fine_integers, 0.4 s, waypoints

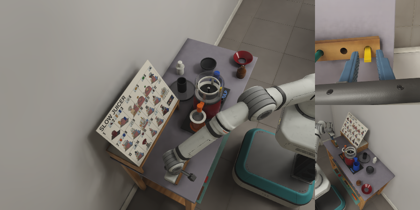R 522 528 70, 0 0 -100, 3 100 0, 28. Camera 349 774 1177, 33 -43 -84, -89 -45 -12
52217,52823,7042,526,31402,-35,2769

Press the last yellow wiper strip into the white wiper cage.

52209,52827,7057,522,31395,-25,0
